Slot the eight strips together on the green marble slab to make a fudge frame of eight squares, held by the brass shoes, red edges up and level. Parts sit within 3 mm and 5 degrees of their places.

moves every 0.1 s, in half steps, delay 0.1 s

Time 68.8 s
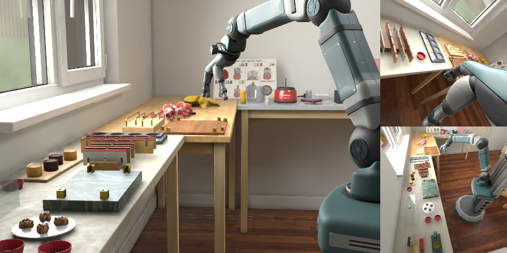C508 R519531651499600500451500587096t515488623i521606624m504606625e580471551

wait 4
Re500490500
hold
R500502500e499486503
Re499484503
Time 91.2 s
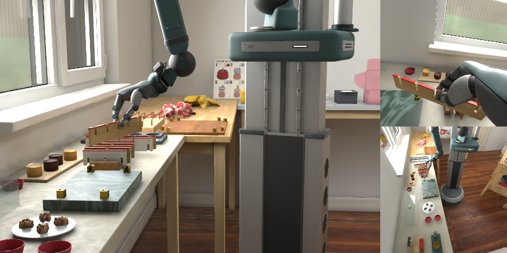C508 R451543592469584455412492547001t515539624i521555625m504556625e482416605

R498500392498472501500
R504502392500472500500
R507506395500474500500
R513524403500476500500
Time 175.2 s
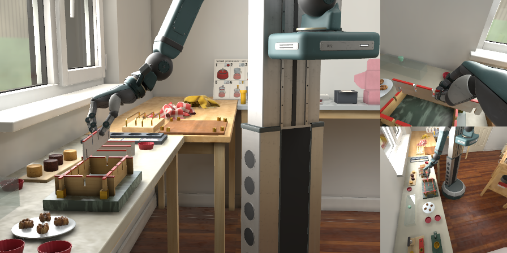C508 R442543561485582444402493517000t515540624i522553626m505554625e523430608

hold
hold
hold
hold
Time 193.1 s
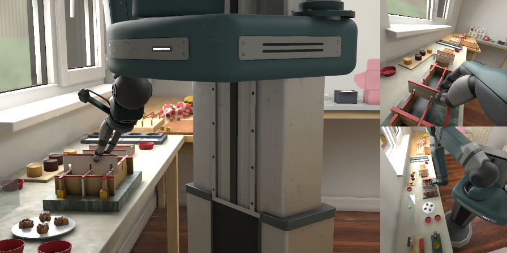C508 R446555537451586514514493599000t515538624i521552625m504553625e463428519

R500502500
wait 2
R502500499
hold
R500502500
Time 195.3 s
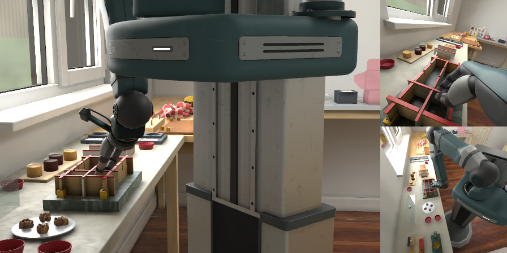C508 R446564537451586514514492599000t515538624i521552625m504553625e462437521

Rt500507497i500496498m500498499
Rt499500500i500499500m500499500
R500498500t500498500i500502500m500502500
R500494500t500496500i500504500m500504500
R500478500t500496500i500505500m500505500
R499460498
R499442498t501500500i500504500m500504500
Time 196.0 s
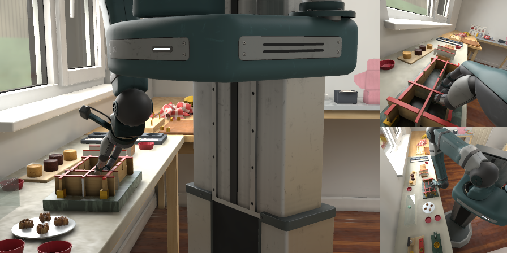C508 R446561537451586514514492599007t515534624i521556625m504556625e462434521

R500436500t500501500
R500460500i500502500
hold
R497500499t500499500
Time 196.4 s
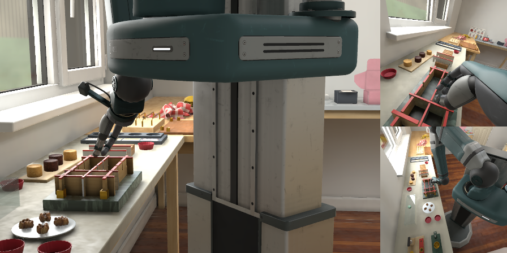C508 R446550537451586514514492599011t515534624i521560625m504560625e464422517

hold
hold
hold
B497500499
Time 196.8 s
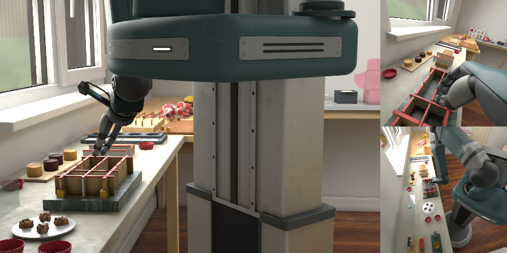C508 R446550537451586514514492599012t515533624i521560625m504560625e464422517

B487500494
R503500501 B472500489
B459500485
B449501481
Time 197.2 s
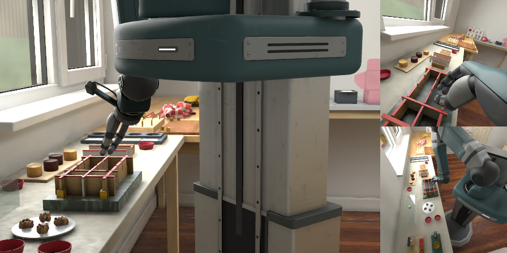C508 R452550541452586515516492598012t515533624i521560625m504560625e470422521

B443501477
R500498500 B442501477
B444501477
B450501479
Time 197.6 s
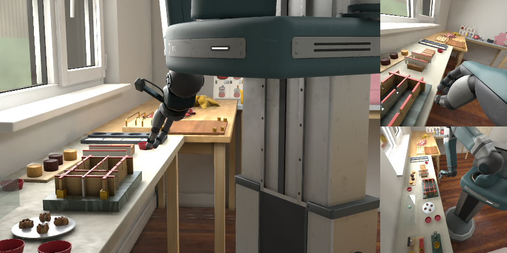C508 R479550558453586518523492597012t515533624i521560625m504560625e495422537

B459501483
B471500488
B485500495
hold
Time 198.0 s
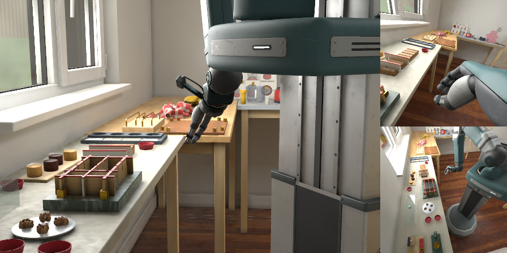C508 R500550570453586520528493596012t515533624i521560625m504560625e515422547

hold
hold
hold
hold
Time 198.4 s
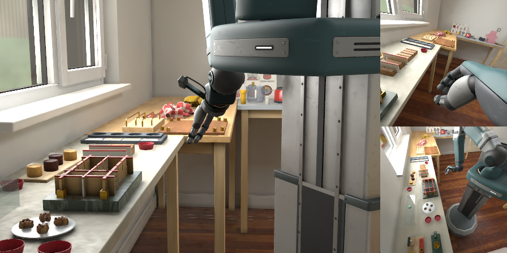C508 R500550570454586520528492596012t515533624i521560625m504560625e515422548

hold
R495500504
R481500528500498500500
R463500551501496502500
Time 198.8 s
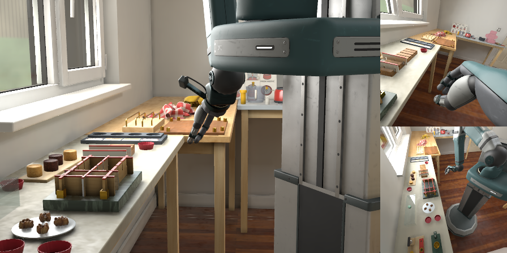C508 R500550570454586520528492596012t515533624i521560625m504560625e515422548

R447500568501494502500
R435500578501492502500
R432498579501492502500
R431498577499494503500
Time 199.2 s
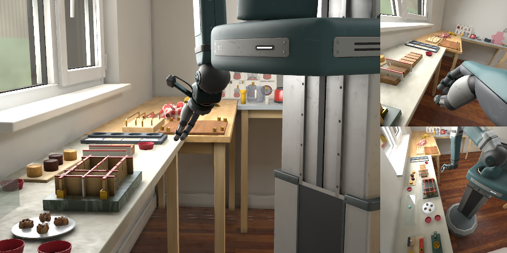C508 R489550584451585518524493597012t515533624i521560625m504560625e511421546

R429500574499494503500
R427500573502494504500
R423500570502494504500
R424500567501494502500
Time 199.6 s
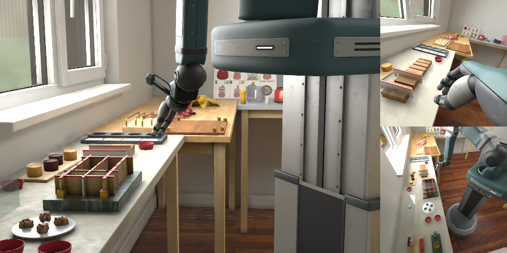C508 R473550601449584515519493598012t515533624i521560625m504560625e506424545

R422500566501494502500
R421502564501494502500
R423516559501494502500
R431532551502496504500
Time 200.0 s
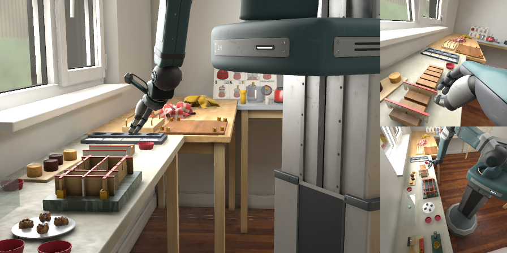C508 R455550615446584512513494599012t515533624i521560625m504560625e500431546

R448540537501496502500
R469538524
R485526511
R496512502501500502500
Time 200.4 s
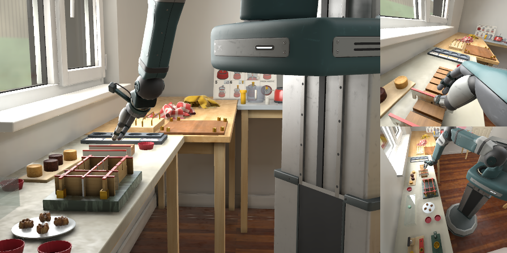C508 R443558624445583511510494599012t515533624i521560625m504560625e495445547

R500504500
hold
hold
R503512503502500499500
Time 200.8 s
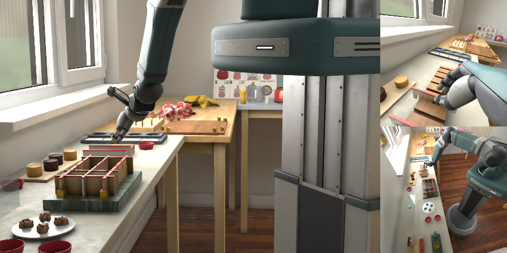C508 R442560624445583511510494599012t515533624i521560625m504560625e495447547

R507526506
R506528504
R503524503t500504500i500495500m500495500
R501516502
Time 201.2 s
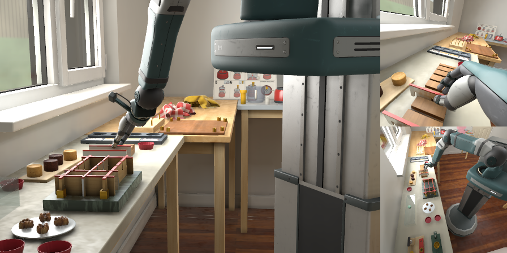C508 R443564625445583512511493599012t515533624i521560625m504560625e495451547

R500506500i500494500m500495500
Rt500504501i500494500m500495500
Rm500495500
Rt501500500i500497499m500499500
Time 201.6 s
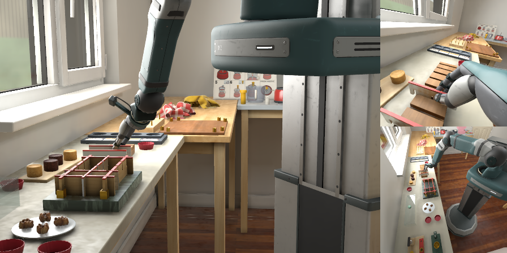C508 R443566625445583512511493599003t515537624i521554626m504554626e495453548

R500502500t501506497i499495497m500499498
Rt501513494i499492496m500497497
R500500500t501516494i499490496m500496498
R502494499
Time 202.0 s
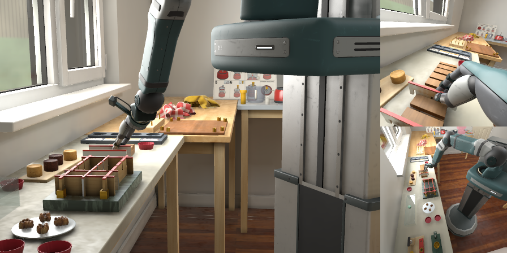C508 R443566626445583512511493599000t515538624i521552625m504553625e495454548

R500472500m501496498
R499448498
R503424492
R509410481
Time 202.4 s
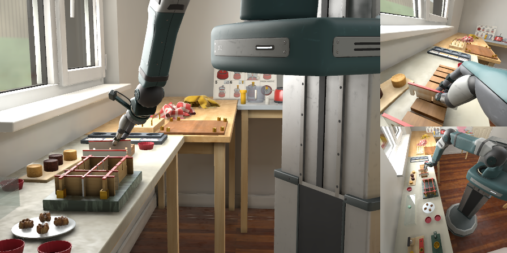C508 R443560625445583512511493599000t515538624i521552625m504553625e496448547

R524422455
R539446429500500500500
R550472413
R553490406
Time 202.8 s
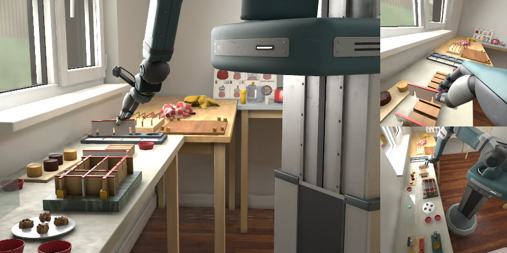C508 R449544616445583512511493599000t515538624i521552625m504553625e498428543

R554498403499500498500
R555502405
R557502404
R554500403500502500500
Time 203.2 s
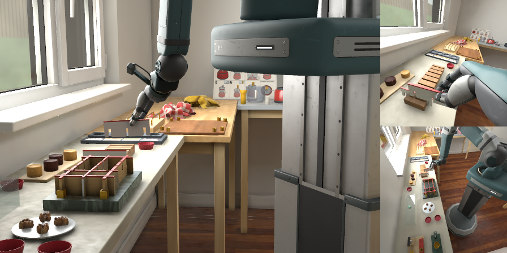C508 R461543596446583512511492599000t515538624i521552625m504553625e501418540

R554502403
R553502406
R547502417
R540502431497502499500
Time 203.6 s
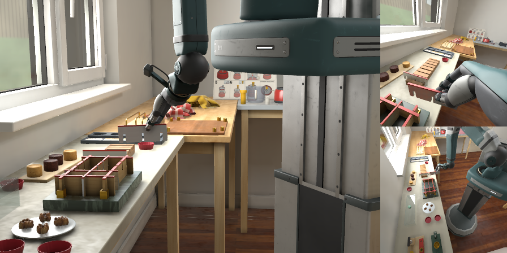C508 R474543575446583513512492599000t515538624i521552625m504553625e502415539

R523502458
R509500481500500500500
hold
hold
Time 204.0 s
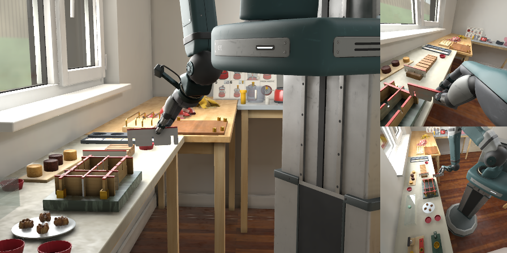C508 R480543565446583513513492599000t515538624i521552625m504553625e503416540

hold
hold
hold
R498500501
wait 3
B504500500
B515500500
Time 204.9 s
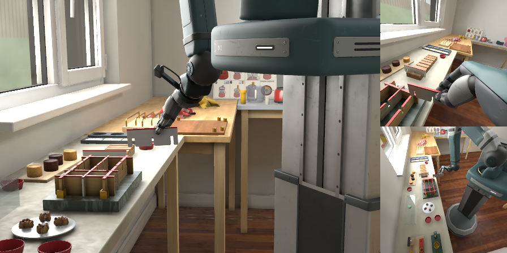C508 R480543565446583513513493599000t515538624i521552625m504553625e502416540

B530500501
R494500496 B544500501
B552500501
B555500501
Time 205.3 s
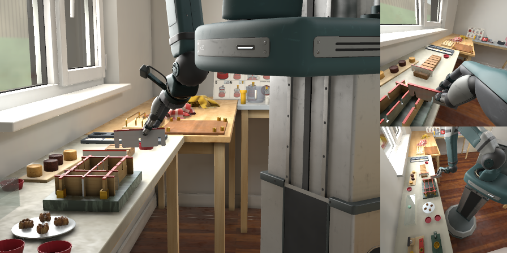C508 R470543559446583513513493599000t515538624i521552625m504553625e492416534

B552500501
B544500501
B532500501
B517500501
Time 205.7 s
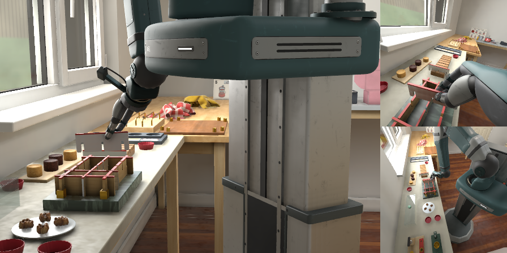C508 R449543549446583513512492599000t515538624i521552625m504553625e472416524

hold
hold
hold
hold
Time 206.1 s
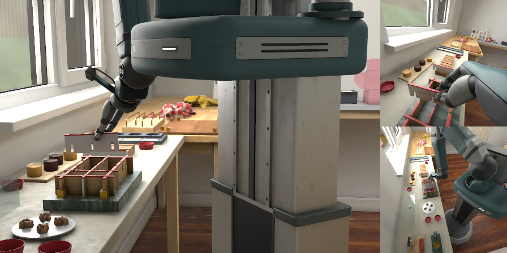C508 R446543547446583513512493599000t515538624i521552625m504553625e468416522

hold
hold
R503504501
R509530507500506504500
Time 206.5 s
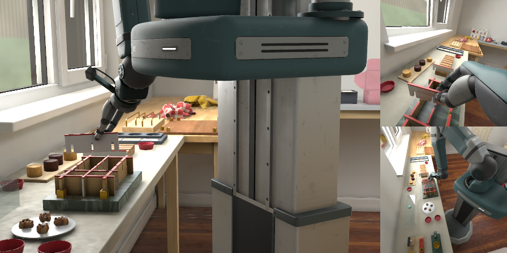C508 R445543547446583513512493599000t515538624i521552625m504553625e468416522

R514554513501512508500
R513558510
R506548504502504504500
R502528499
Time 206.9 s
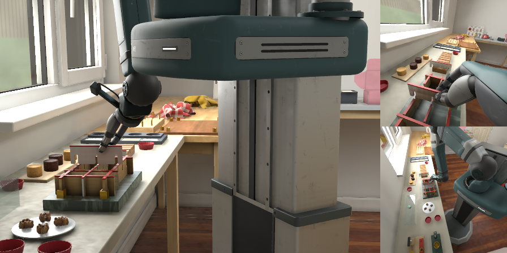C508 R447552549444581516518493598000t515538624i521552625m504553625e467427527

R502512499500500500500
hold
R500500500t502515495m500497499
hold
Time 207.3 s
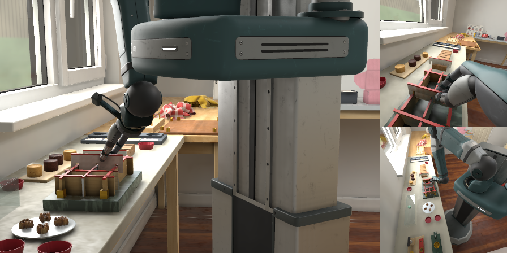C508 R448557549443581517518493598000t515538624i521552625m504553625e467432529

hold
hold
hold
hold
R502500499
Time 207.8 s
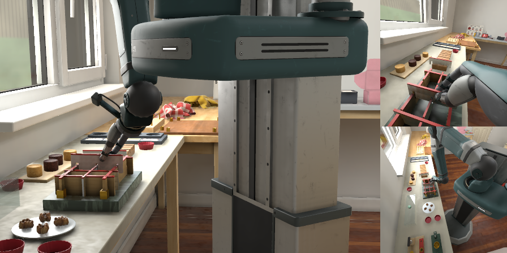C508 R448556549443581517518493598000t515539624i521552626m504554625e467432529

hold
hold
hold
R500500500497500499500
R498502501493502499500
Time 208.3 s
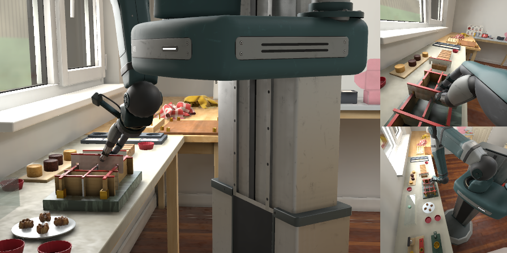C508 R448557549443581517518493598000t515539624i521552626m504554625e467432529

R498504501493502499500
R498508501
R500510500
R500510500
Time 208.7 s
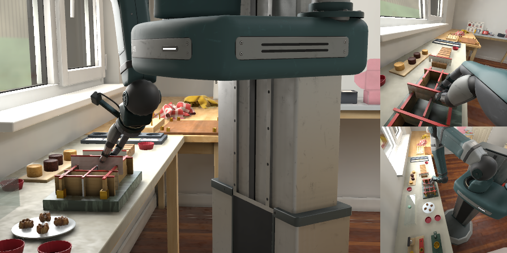C508 R448558549444582514519496598000t515539624i521552626m504554625e467431529

R500508500
R500510500
R500510500
R500510500
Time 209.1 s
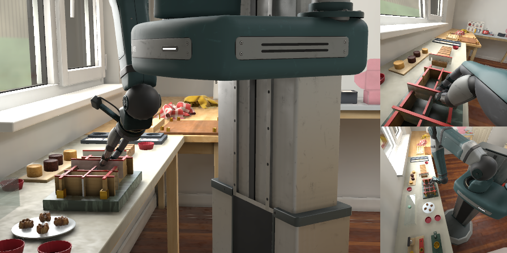C508 R448560549444582514519496598000t515539624i521552626m504554625e467434529

R500510500
R500510500
R500510500
R499510498
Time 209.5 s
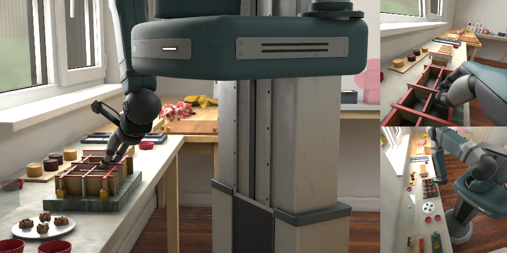C508 R448562549444582514519496598000t515539624i521552626m504554625e466436530

R499508498
hold
R502502499
hold
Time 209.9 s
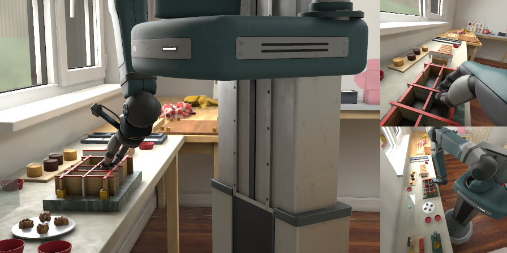C508 R447564549444582514519496598000t515539624i521552626m504554625e466438530

hold
Rt501507497i500495498m500498499
R500500500t499500500i500499500m500499500
Rt500498500i500502500m500502500
R499496498t500496500i500504500m500505500
R499478498t500496500i500506500m500506500
R500458500i500504500m500504500
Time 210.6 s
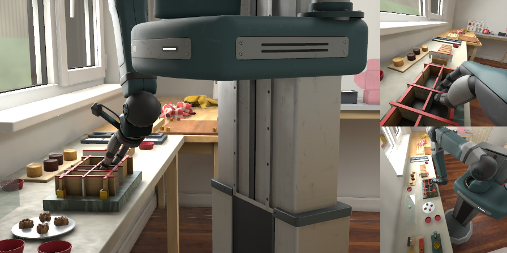C508 R448563549444582514519496598004t515536624i521554626m504556625e466437530

R500442500t500499500i500504500m500502500
R499438498m500501500
R499460498
hold
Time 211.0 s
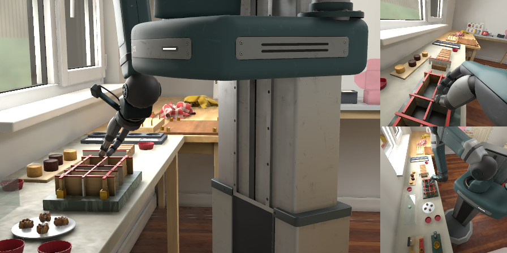C508 R448552549444582514519496598011t515533624i521559626m504560625e468425527

R498498501
hold
B499500500
B491500500
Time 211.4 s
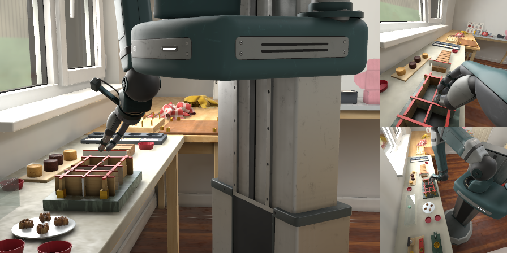C508 R448550549444582514519496598012t515533624i521560626m504560625e468423526

B477500500
B462500500
B451500500
B448500500
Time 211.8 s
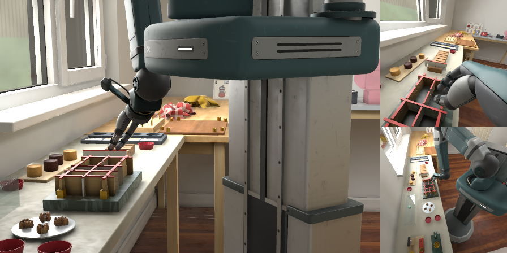C508 R455550553444582514519496598012t515533624i521560626m504560625e476423530

B451500500
R497500499500500500500 B460500500
B474500500
hold
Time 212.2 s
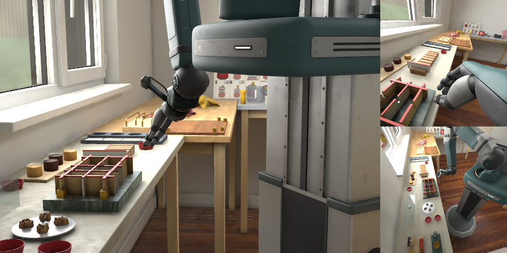C508 R475550563444582514519497598012t515533624i521560626m504560625e495423540

hold
hold
hold
hold
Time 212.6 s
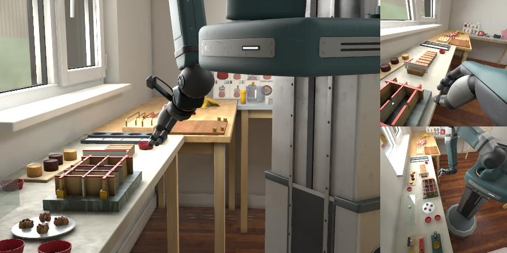C508 R476550564444582514519496598012t515533624i521560626m504560625e497423541

hold
hold
hold
hold
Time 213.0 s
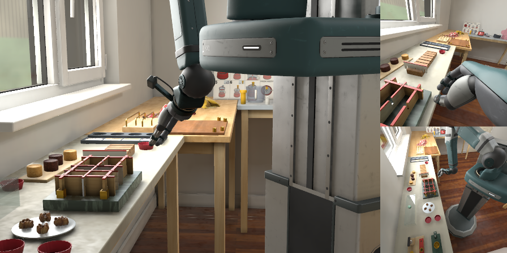C508 R476550564444582514519496598012t515533624i521560626m504560625e497423541

R481500526500498500500
R460500554
R449500569502496499500
R444500578502496499500
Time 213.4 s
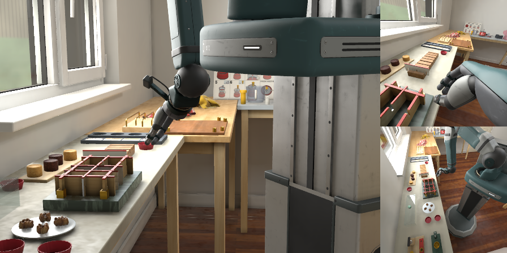C508 R472550569444582513518496598012t515533624i521560626m504560625e496422540

R439498582503496501500
R437498581503496501500
R437500581502496499500
R439502580502496499500
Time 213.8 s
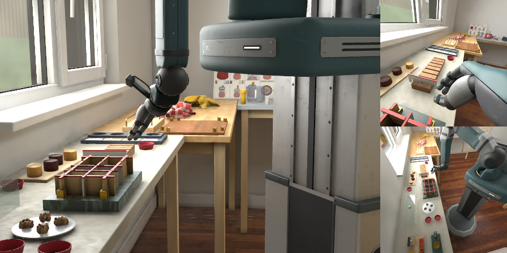C508 R458550587443581512514495599012t515533624i521560626m504560625e494424540

R443516574
R448530566503498501500
R460538550502498499500
R477536532
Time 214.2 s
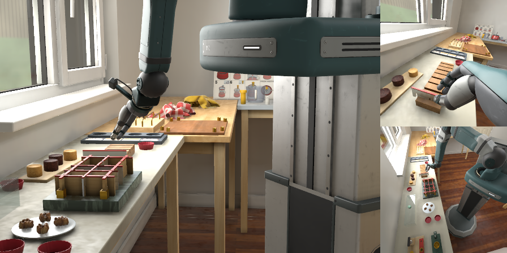C508 R445554603443581511511494599012t515533624i521560626m504560625e490433541

R491524515
R498510505
hold
hold
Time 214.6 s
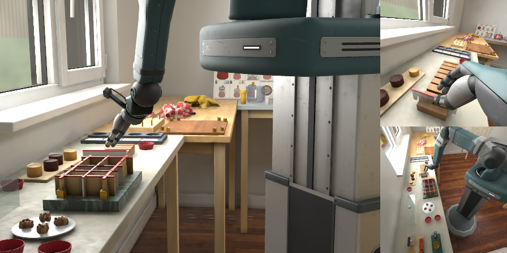C508 R441559608443581511511494599012t515533624i521560626m504560625e489440542

R503516503
R504530505503500501500
R503532503
R503526501t500504500i500494500m500495500
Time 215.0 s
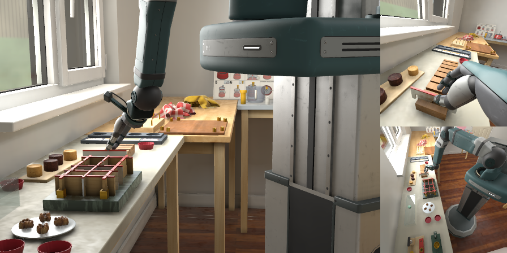C508 R442562608443581512511493599012t515533624i521560626m504560625e489443543

R502516499
R502508499t500504501i500493500m500495500
Rt500504500i500494499m500495499
Rt500505500m500495500
